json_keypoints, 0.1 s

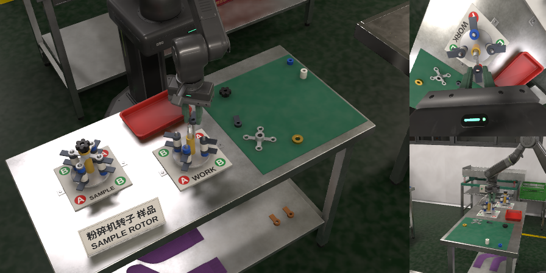R 601 -199 838, -1 1 -100, -73 -68 0, 22. Base. Camera 1450 -664 1802, -59 35 -73, 54 84 -3
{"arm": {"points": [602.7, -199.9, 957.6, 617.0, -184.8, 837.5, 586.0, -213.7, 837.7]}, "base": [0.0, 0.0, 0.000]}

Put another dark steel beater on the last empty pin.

{"arm": {"points": [602.8, -199.6, 953.8, 614.9, -186.5, 833.8, 588.3, -211.4, 833.9]}}
